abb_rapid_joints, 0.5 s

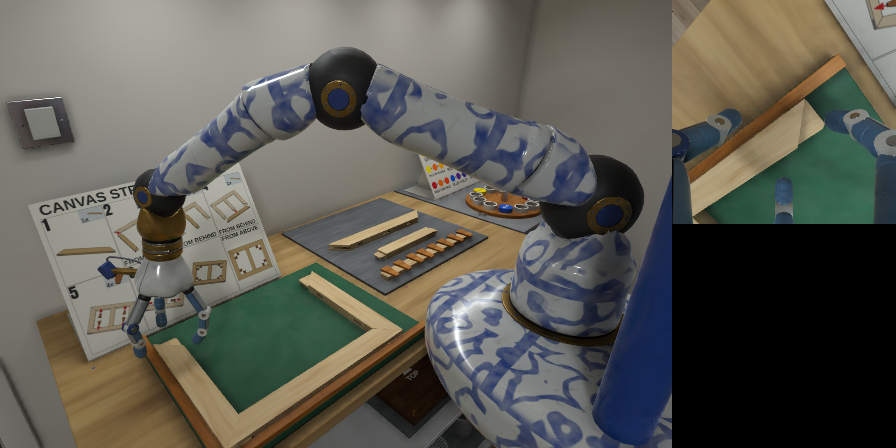R joints -43 60 -8 64 18 52 98, 522 416 869, -1 16 -99, 35 -93 -15, 83, tips 0 -50 147, 42 24 147, -43 25 147. Torso joints 571. Base. Camera -91 556 1325, 69 -59 -42, -66 -75 -2
MoveAbsJ [-42.9,60.2,-7.5,64.2,17.8,51.9,98.5], vmax, fine, tool0;
g_MoveTo 83.1;
Set_thumb [0.0,-50.2,147.0];
Set_index [41.9,24.4,146.6];
Set_middle [-43.3,24.9,146.6];
Set_torso [571.2];
Set_base [0.0,0.0,0.0];

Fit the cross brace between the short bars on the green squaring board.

MoveAbsJ [-37.6,41.4,-6.8,98.2,14.1,26.1,80.4], vmax, fine, tool0;
g_MoveTo 62.0;
Set_thumb [0.0,-38.0,147.1];
Set_index [33.4,19.9,146.7];
Set_middle [-33.8,19.8,146.7];
Set_base [0.0,0.1,0.0];
